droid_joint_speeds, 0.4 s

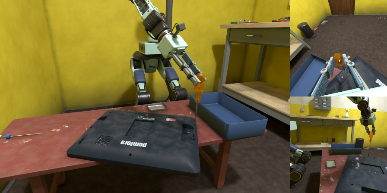R joints 39 65 39 69 11 27 108, 792 -88 277, 61 40 -69, 55 -83 1, 32. Torso joints 123. Camera 1342 -416 443, -91 22 -36, 24 97 -1

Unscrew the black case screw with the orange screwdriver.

[0.00, 0.04, 0.01, 0.02, 0.01, -0.05, -0.03, 1.00, 0.000]
